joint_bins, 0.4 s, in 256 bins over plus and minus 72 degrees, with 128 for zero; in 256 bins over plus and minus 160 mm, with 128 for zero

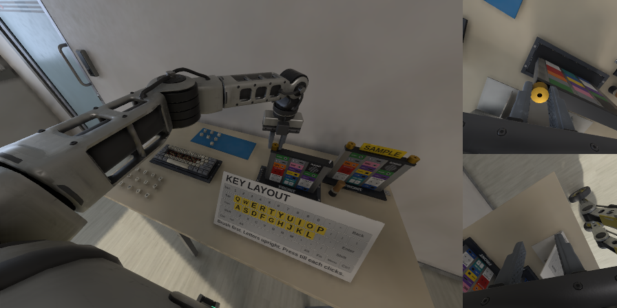R joints 109 94 -101 127 -86 98 -36, 300 -379 260, 0 0 -100, -94 35 0, 44. L joints 87 3 -91 52 -92 87 60, 552 13 193, 0 0 -100, 18 -98 0, 23. Torso joints 479. Base. Head 19 45. Camera 117 26 555, 67 23 -71, 33 -94 0

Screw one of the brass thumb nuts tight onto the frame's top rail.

128 128 128 128 128 128 128 102 128 128 127 128 128 127 42 1 128 128 128 128 128 128
